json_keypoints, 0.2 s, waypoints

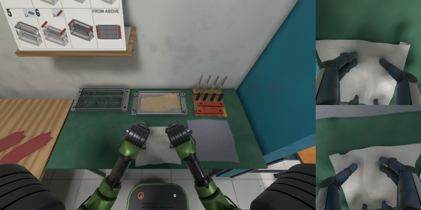R 394 -84 821, -1 0 -100, -100 1 0, 50, tips 0 -34 145, 12 33 147, -12 33 147. L 389 81 821, -2 0 -100, 100 -1 -2, 50, tips 0 34 145, 12 -33 147, -12 -33 147. Base. Head 0 55. Camera 104 0 1573, 57 0 -82, 0 -100 0
{"right": {"points": [395.0, -83.5, 940.6, 429.5, -83.8, 820.4, 359.2, -83.4, 820.8], "thumb": [0.0, -34.2, 145.3], "index": [11.5, 33.1, 146.6], "middle": [-11.5, 33.2, 147.0]}, "left": {"points": [391.0, 80.7, 941.4, 424.0, 80.6, 820.9, 354.3, 81.4, 822.0], "thumb": [0.0, 34.1, 145.4], "index": [11.5, -32.8, 146.6], "middle": [-11.5, -32.7, 146.9]}, "base": [0.0, 0.0, 0.000], "head": [-0.001, 0.959]}

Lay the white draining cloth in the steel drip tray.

{"right": {"points": [394.9, -83.5, 938.1, 429.5, -83.9, 817.9, 359.1, -83.4, 818.3], "thumb": [0.0, -34.3, 145.3], "index": [11.5, 33.2, 146.5], "middle": [-11.5, 33.3, 146.9]}, "left": {"points": [389.9, 81.6, 940.1, 423.9, 80.9, 819.9, 354.3, 81.2, 820.4], "thumb": [0.0, 34.2, 145.3], "index": [11.5, -32.7, 146.6], "middle": [-11.5, -32.8, 146.8]}, "base": [0.0, -0.1, 0.000]}
